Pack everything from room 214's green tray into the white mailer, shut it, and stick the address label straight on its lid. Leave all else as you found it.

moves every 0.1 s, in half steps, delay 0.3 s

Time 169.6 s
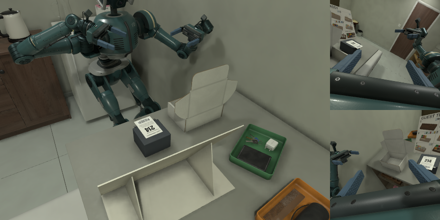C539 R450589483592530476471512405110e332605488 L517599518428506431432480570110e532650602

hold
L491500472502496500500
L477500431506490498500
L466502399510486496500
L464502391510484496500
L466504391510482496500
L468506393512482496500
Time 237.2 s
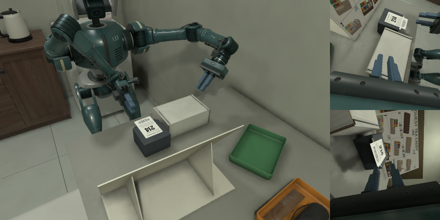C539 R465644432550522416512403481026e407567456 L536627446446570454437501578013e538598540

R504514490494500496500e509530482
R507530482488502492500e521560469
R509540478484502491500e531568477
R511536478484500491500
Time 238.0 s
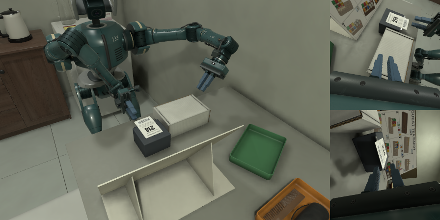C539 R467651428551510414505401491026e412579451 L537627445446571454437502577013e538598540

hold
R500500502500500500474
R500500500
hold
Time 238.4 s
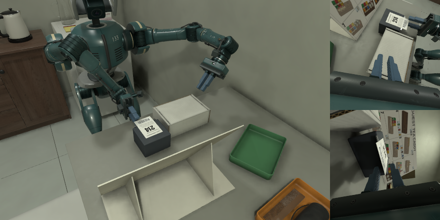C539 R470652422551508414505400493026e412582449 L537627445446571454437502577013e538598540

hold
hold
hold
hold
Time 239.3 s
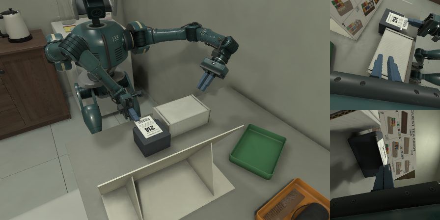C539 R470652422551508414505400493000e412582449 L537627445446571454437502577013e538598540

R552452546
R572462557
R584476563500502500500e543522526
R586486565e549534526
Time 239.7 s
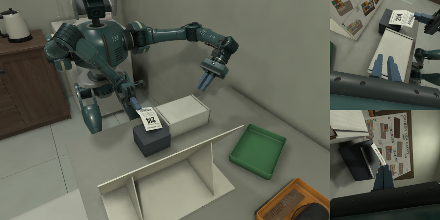C539 R474639428550509414505400493000e409573452 L537627445446571454437502577013e538598540

R584500565e555550526
R582512565500500500500e557560530 L500504500
R576526557e551580518 L502524500
R560536544500500498500e536610495 L502542500
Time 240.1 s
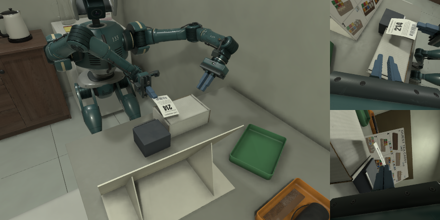C539 R491634441549509413505400493000e417576458 L537627445446571454437502577013e538598540

R535550523e519610483 L500552502
R514560505500500500500e507588486 L498550500
R504540498e502548492 L500532502
Re500518496 L500512500
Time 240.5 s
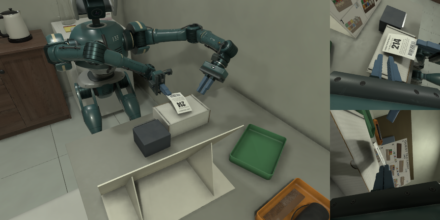C539 R505640452549509413504400492000e427593461 L537633445446571454436502577013e539599541

R500500500
hold
L496502498
R498500498 L480508491
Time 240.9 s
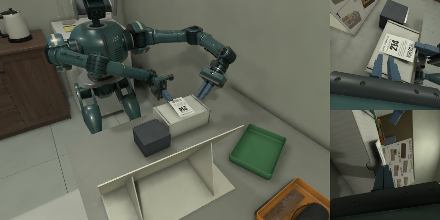C539 R506647452549509413504400492000e428605459 L537638446446571454437502577013e539602541

L461514481
R498498496 L449518474
R498498498 L447520474
R498498498 L443526470
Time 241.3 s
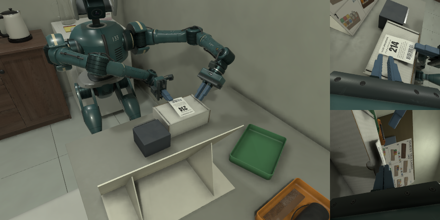C539 R506647452549509413504400492000e428605459 L534639444446571454437502577013e539602541

R498500498 L445534470
R498500498 L465540479
L488540492
L500528500
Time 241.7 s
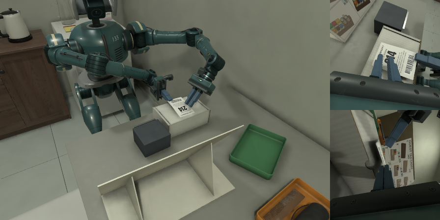C539 R506646452549509413504400492000e428605459 L522644438446571454437502577013e539603538

hold
hold
R502498502500500500513 L500510502
R502494502 L500508502
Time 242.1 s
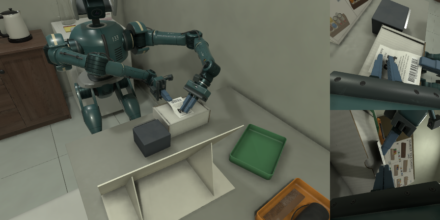C539 R505647451549509413504400492000e427605458 L519650436446570454437502577013e538606536

R502492500 Le500494498
R502494498
hold
R498500504
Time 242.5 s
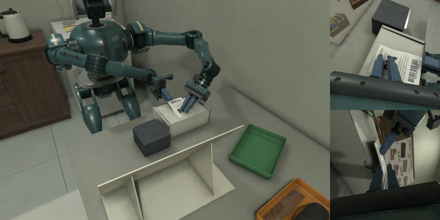C539 R505646452548509413504400492013e427604459 L519650436446570453437502577013e538606537

R487496524
R474490545500500500511 L500506502
R464478547 L500494502
R457464538500500500524e494468500 L504484504
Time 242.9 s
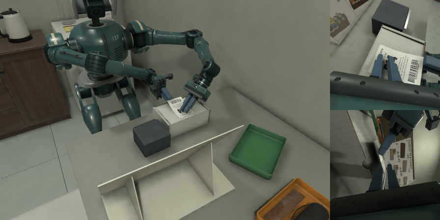C539 R505645452548509413504400492013e427604459 L519650436446570453436502577013e538605537

R453452528e488440502 L519484515
R453448522e488426512 L533494527
R470464511e492450510 L527512521
Re496480504 L512524508
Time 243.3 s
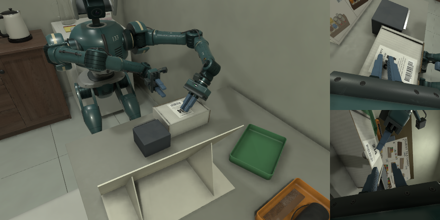C539 R497640461549509413504400492037e427600459 L520648437446571454437502577013e538605537

R498500498 L502508500500500500500
L494486496
L459484477e493480486
L427492461e489482470
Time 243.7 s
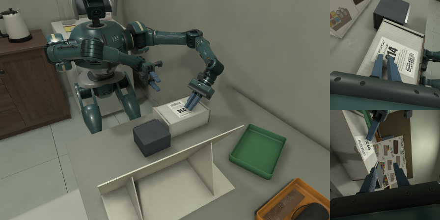C539 R492634463549509413504400492040e425590460 L524650440446570454437502577012e539606540

L443512468
L478522487
L500508498
L496486508
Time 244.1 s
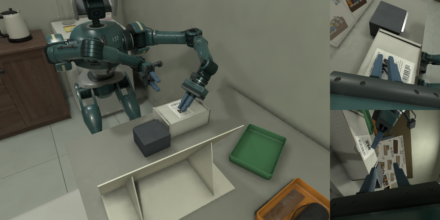C539 R491634463549509413504400492040e425590461 L514648435446571454437502577013e538604537

L477484541
L461494571
L470514557
L489524522
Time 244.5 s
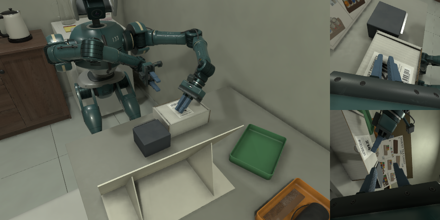C539 R492634463549509413504400492040e425590460 L513648436446571454437502577013e538604536

L498508502
L504484502
L522482507
L539494515
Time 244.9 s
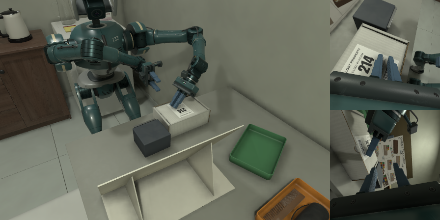C539 R492634463549509413504400492040e425590460 L508650445446570453436502577013e540604546

L530514513
L512522504
L502506500
L504484502
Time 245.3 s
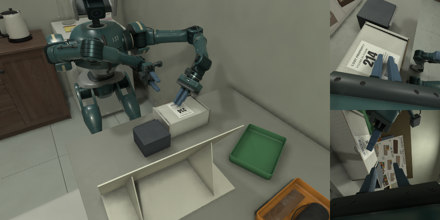C539 R492634463549509413504400492040e425590460 L513648447446570454436502577013e540604548

L519482513e501486516
L533494525e503496524
L527514519e503506518
L510520508
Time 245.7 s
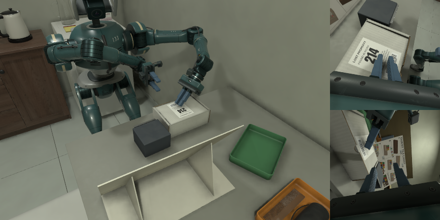C539 R492634463549509413504400492040e425590460 L514648448446570454437502577013e541605548

L504480502
L506438504
L504444504
L500478502
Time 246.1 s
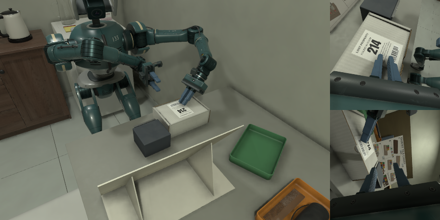C539 R492634463549509413504400492040e425589461 L518650451446571454437502577013e541605551

hold
hold
L509476516500500500519
L519450533500500500538
L526436541
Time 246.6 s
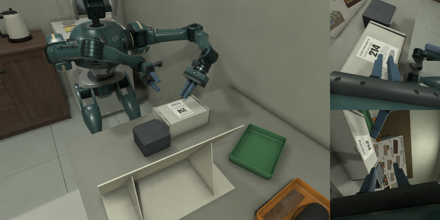C539 R492634463549509413504400492040e425589461 L519641452446571454436502577013e541602552

L524438541500500500540
L524442541500500500537
L521444539e497484528
L515464523
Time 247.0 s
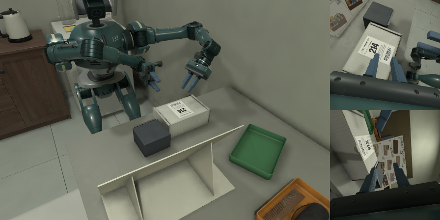C539 R492634463549509413504400492040e425589460 L522633457446570454436502577033e541601557

hold
hold
hold
L500500500
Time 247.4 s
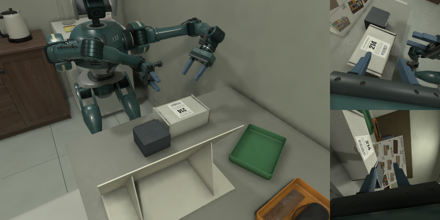C539 R491634463549509413504400492040e425589461 L526622464446570453436503577069e540598563

hold
hold
hold
hold
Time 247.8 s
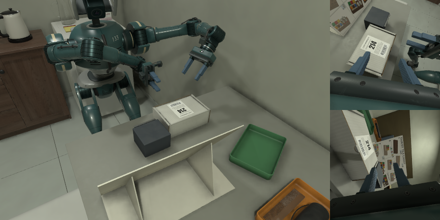C539 R492634463549509413504400492040e425589461 L526622464446570454436502577070e540598562

hold
hold
hold
hold
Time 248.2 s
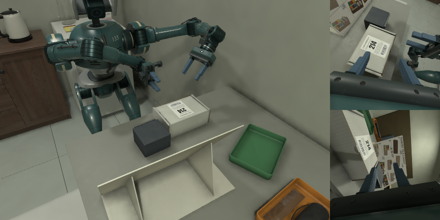C539 R492634463549509413504400492040e425589461 L527622464446570454436502577070e540598562

done
